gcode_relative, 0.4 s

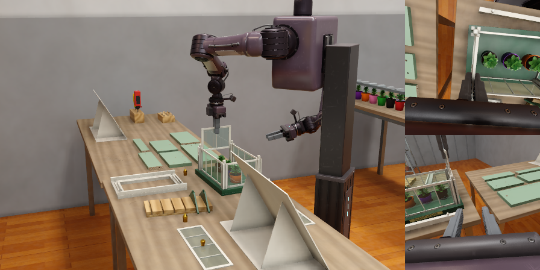R 294 -277 140, 78 56 -26, 59 -81 0, 34. L 457 -44 202, 0 0 -100, -81 59 0, 3. Base. Camera -582 1760 732, 51 -82 -26, -85 -52 -1

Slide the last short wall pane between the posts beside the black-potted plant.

T2 G91 G1 X0.8 Y0.2 Z-46.9 A0.0 B0.0 C0.0 S0.4
